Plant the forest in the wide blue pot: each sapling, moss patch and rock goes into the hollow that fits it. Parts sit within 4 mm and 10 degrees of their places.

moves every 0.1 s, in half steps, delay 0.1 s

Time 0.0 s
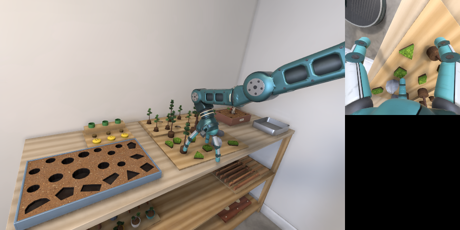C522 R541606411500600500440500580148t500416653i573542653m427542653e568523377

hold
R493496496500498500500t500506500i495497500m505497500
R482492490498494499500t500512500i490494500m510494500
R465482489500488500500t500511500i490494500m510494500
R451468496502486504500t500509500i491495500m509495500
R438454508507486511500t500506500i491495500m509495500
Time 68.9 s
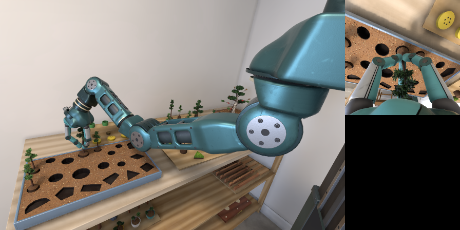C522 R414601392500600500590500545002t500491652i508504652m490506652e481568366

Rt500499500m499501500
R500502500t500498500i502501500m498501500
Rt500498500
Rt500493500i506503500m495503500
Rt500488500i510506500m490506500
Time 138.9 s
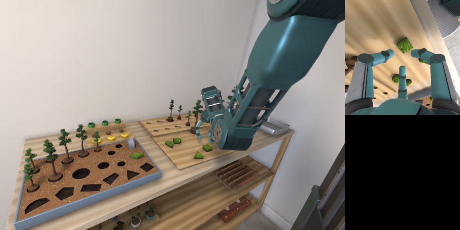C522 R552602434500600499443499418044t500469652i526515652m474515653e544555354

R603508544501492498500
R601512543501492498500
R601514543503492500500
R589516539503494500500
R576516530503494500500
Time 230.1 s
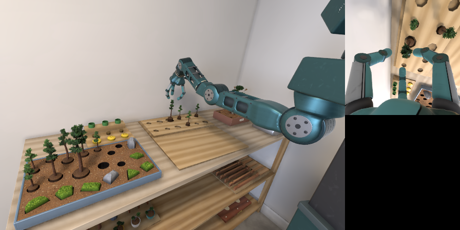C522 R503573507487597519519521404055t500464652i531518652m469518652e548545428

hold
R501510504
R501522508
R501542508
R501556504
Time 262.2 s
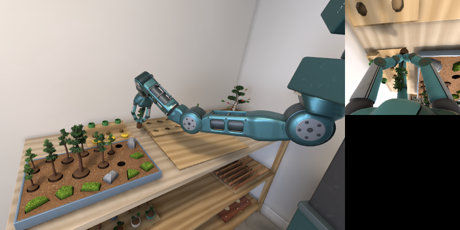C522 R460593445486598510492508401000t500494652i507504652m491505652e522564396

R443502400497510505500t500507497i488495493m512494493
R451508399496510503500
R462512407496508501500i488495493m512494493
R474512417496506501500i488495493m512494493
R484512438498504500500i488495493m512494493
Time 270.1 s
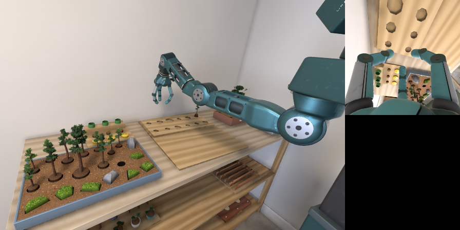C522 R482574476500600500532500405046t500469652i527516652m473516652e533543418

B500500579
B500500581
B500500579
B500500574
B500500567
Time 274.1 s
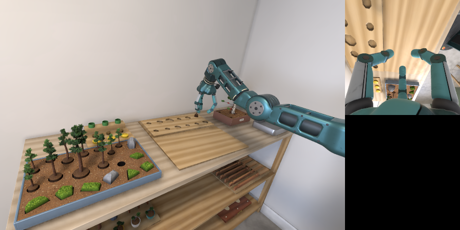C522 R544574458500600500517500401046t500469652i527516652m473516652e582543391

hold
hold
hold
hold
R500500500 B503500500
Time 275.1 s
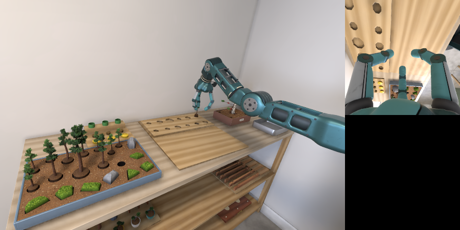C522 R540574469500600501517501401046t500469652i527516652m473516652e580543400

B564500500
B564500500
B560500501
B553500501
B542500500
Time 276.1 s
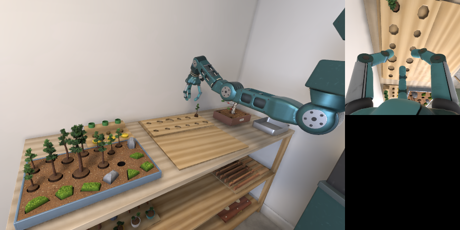C522 R532574511500600500517500401046t500469652i527516652m473516652e571543444

hold
hold
hold
hold
hold
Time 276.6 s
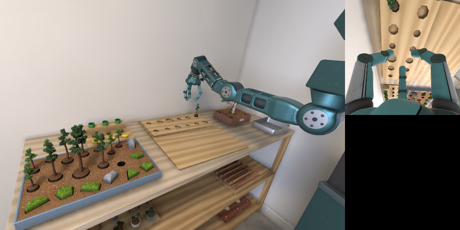C522 R532575511500600500517500401046t500469652i527516652m473516652e571543444

hold
hold
E506500
E526500
E558500
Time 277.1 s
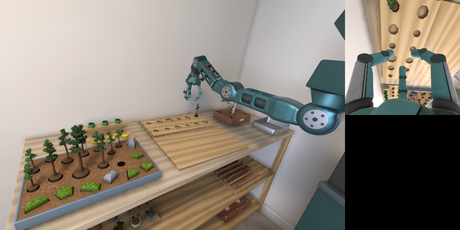C522 R532574511500600500517500401046t500469652i527516652m473516652e571543444

E591500
E615500
E621500
E607500
E576500
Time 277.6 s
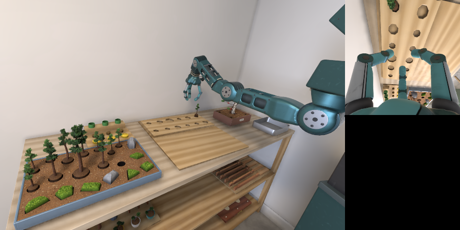C522 R532574511500600500517500401046t500469652i527516652m473516652e571543444

hold
hold
hold
hold
hold
hold
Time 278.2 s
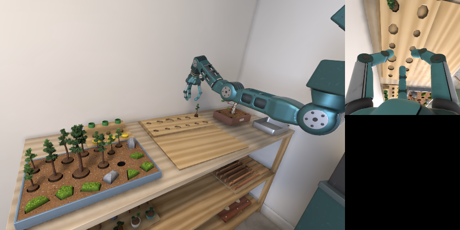C522 R532574511500600500517500401046t500469652i527516652m473516652e571543444

R502500501
R508504510503502499500
R516508524506502501500
R529512541509504501500
R539516555512506503500
R551520566517508503500
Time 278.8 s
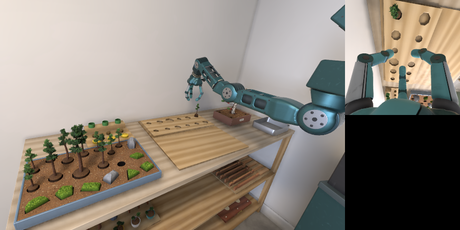C522 R537576516500600505515505401046t500469652i527516652m473516652e573545445

R556526574520508503500
R553528570518508502500
R545530560515506502500
R531528542513504501500
R521522527509504501500
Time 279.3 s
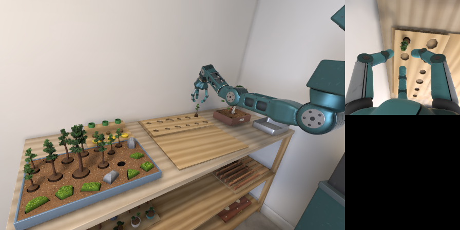C522 R549583533498598519508519402046t500469652i527516652m473516652e581550450

R509510512
R504504505502500501500
hold
hold
R498514499
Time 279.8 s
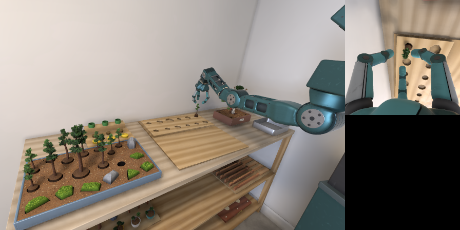C522 R551585536498597522507522403046t500469652i527516652m473516652e583553450

R498530499
R498550499
R498562499t500503500i498499500m502499500
R500572500t500508500i493496500m507496500
R500572500t500512500i490494500m510494500
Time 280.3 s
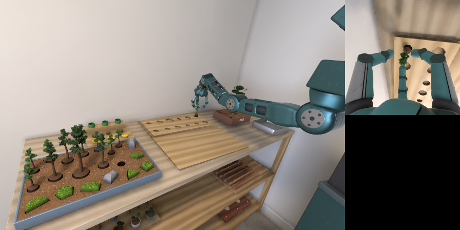C522 R551596536498597522507522403044t500470652i526515652m474515652e583559449

R500558500t500512500i490494500m510494500
R500540500t500501499i498499499m502499499
R500520500t500504498i494496497m506496497
Rt500504500i496498500m504498500
Rt500502500i497499500m503498500
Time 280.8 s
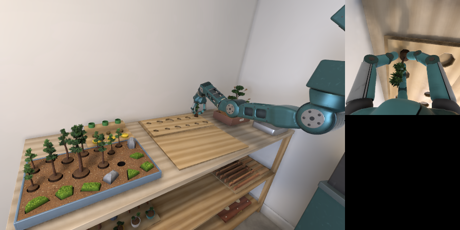C522 R551607536498597522507522403021t500481651i516509651m484509651e584565448

R500500500t500503499i496497498m505497498
Rt500502501i499499501m501499501
Ri498499501m502499501
Rt500502501
Rt500505500i497498500m503498500
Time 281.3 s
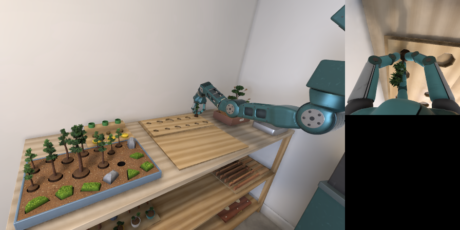C522 R551607536498597522507522403012t500485653i513507652m488507652e584565448

Rt500505500i496498500m504498500
Rt500505500i496498500m504498500
Rt500505500i496498500m504498500
Rt500505500i498499500m504497500
Rt500501499i497499498m503498498
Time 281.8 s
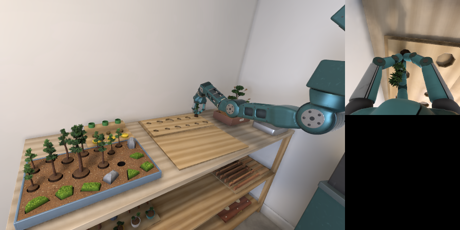C522 R551607536498597522507522403003t500492653i509505653m491505653e584565448

Rt500504497i493496496m507496496
Rt500507495i489494493m510494493
Ri489494493m510494493
hold
hold
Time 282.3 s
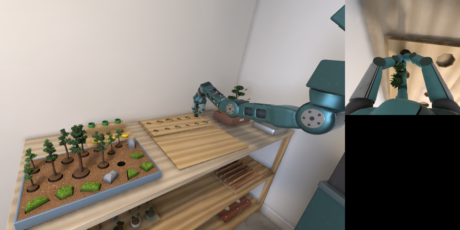C522 R551607536498597522507522403000t500493651i508505652m493504652e584565448

R500484500
R498466499i490494494
R494450494
R487446483499498497500
R473454464498494496500
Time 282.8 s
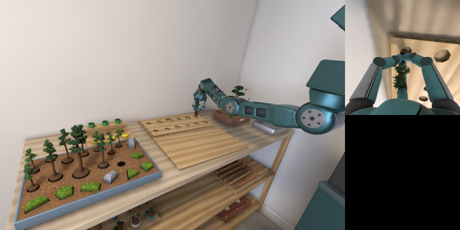C522 R550600535498597522507522403000t500494651i508505652m492504652e583563448

R456468445496490495500
R444484423495488497500
R438490410495486497500
R437494400495484497500
R435492399495484497500
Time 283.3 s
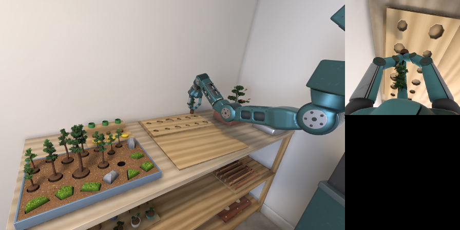C522 R537594518499598519518519403000t500494651i508505652m492504652e576569442

R438492399497484498500
R438494399497482498500
R438496399497482498500
R438496399494482499500
R438496399494484499500
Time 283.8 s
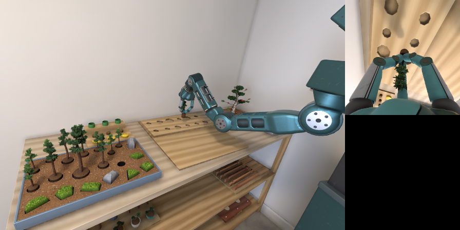C522 R521592492498599517532517407000t500494651i508505652m492504652e567577430

R438498399496484500500
R438498399497484498500
R439498397497482498500
R441496398497482498500
R441498398496482500500
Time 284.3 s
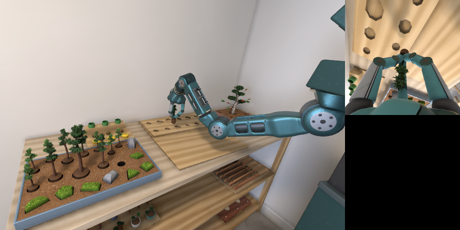C522 R505591466497599513546513412000t500494651i508505652m492504652e558580418

R441496398497484501500t500505497i489495494m511495494
R441498398497484501500m511495494
R439498397496482500500m511495494
R441498398496482500500m511495494
R442496396497482501500m511495494
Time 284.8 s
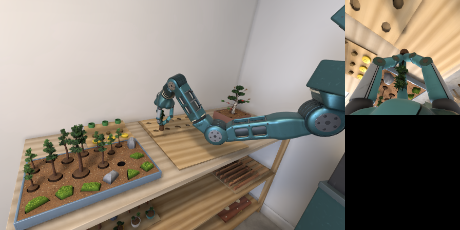C522 R489591440496599510559511420000t500494651i508505652m492504652e550579404

R443498397497482501500i489495494m511496494
R443498397497482501500i489495494m511496494
R442498396497482501500i489495494m511496494
R442500396497484501500i489495494m511496494
R443504397497482501500i489495494m511496494
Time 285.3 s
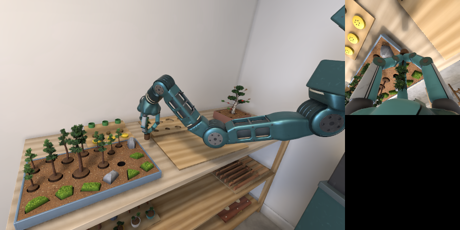C522 R474591413494600507571509430000t500494651i508505652m492504652e543574390

R443510397497482501500i489495494m511496494
R445516398497482501500i489495494m511496494
R450518409499484502500i489495494m511496494
R460520424498486503500i489495494m511496494
R472520443498490503500i489495494m511496494
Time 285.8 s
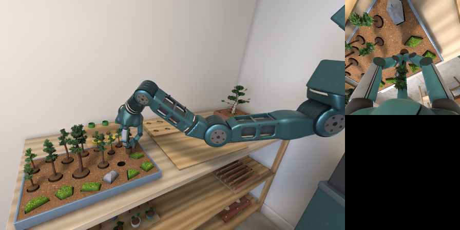C522 R460594389494600505581508442000t500494651i508505652m492504652e539564376

R480516460499492502500i489495494m511496494
R488508481t500505498i489495494m511496494
Ri489495494m511496494
R502500501499500502500i489495494m511496494
R502500501i489495494m511496494
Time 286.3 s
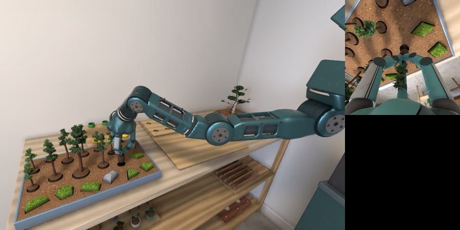C522 R456597381492600504583508445000t500493651i508505652m492504652e538560372

Ri489495494m511496494
Ri489495494m511496494
R502502501i489495494m511496494
R500510504i489495494m511496494
R499520506i489495494m511496494
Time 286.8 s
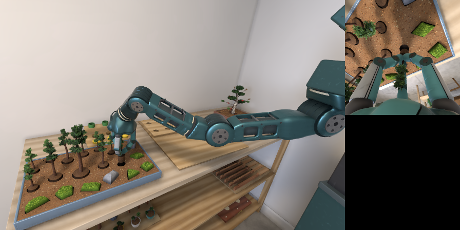C522 R456597382492600504583509445000t500493651i508505652m492504652e538561372

R499530506i489495494m511496494
R499534502i489495494m511496494
R500532500i489495494m511496494
R501526498i489495494m511496494
R500516500i489495494m511496494
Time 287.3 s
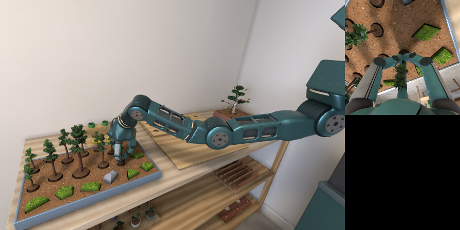C522 R456605382492600503583508445000t500493652i508505652m492504652e539564373

Ri489495494m511496494
Ri489495494m512496494
Ri489495494m512496494
Rt500504498i491496496m509497496
Rt500501499i497499498m503499498
R501502498t500499500i501500500m499500500
